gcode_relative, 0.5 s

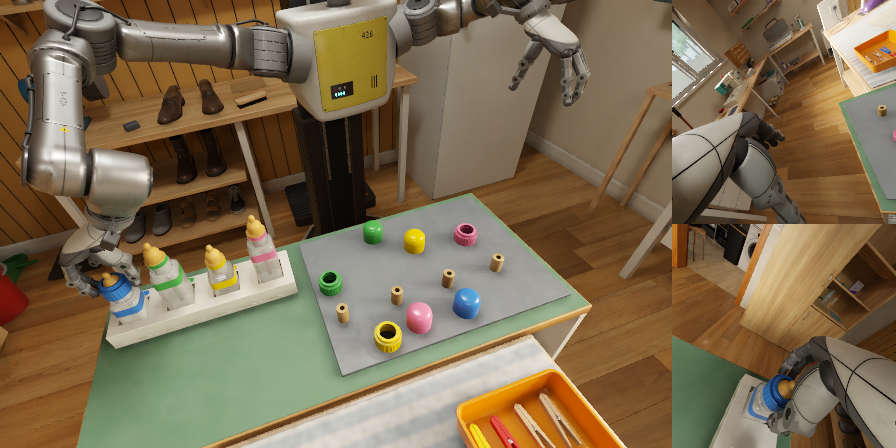R 485 -686 959, -1 0 -100, -32 -95 1, 55, tips 13 15 134, 26 86 135, 7 86 135, -11 44 71. L 530 241 1096, 0 0 -100, -96 -29 0, 104, tips 9 10 133, 25 -112 135, 7 -113 135, -11 -113 131. Base. Camera 1024 -445 1413, -70 26 -66, 42 90 -9

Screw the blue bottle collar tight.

T1 G91 G1 X-0.4 Y1.1 Z-0.9 A0.7 B0.1 C56.0 S47.8
T1 M100 (thumb) 0.2 5.9 -1.0
T1 M100 (index) 0.0 -1.4 0.0
T1 M100 (middle) 0.0 -2.3 0.2
T2 G91 G1 X-0.3 Y0.0 Z0.2
